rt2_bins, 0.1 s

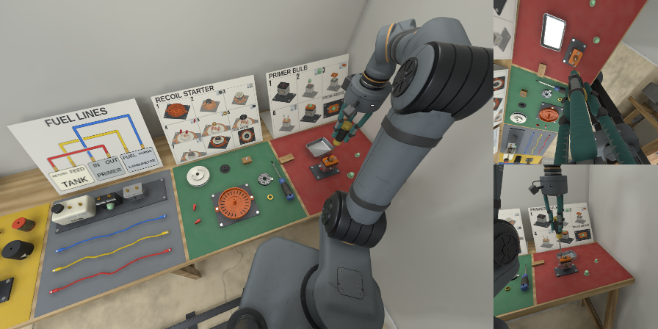R 548 33 247, 0 0 -100, 30 -95 0, 32. Camera 6 191 772, 51 18 -84, 33 -94 0

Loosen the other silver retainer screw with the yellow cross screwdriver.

0 128 128 128 128 128 82 225
